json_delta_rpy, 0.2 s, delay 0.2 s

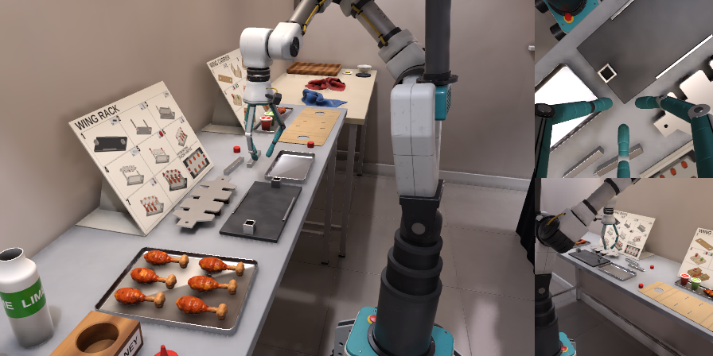R 444 58 955, -1 1 -100, 86 51 0, 35, tips 0 -24 200, 21 12 200, -21 12 200. Base. Camera -52 1040 1399, 39 -81 -43, -90 -43 0

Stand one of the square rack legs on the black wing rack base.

{"arm": {"position": {"x": 25.9, "y": -23.3, "z": -9.9}, "rotation": {"roll": 0.1, "pitch": 0.3, "yaw": -5.1}}}
